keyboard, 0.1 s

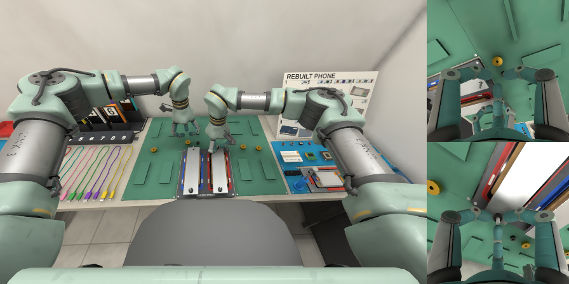R 17 483 400, 0 100 0, -100 0 -7, 22, tips 0 -20 133, 17 9 132, -16 10 133. L -118 451 452, 1 100 0, -18 0 98, 23, tips 0 19 132, 17 -10 132, -16 -9 132. Base. Head 0 48. Camera 521, 0 75 67, 100 0 0

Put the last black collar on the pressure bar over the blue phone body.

R> d1 r4 s1 L> x1
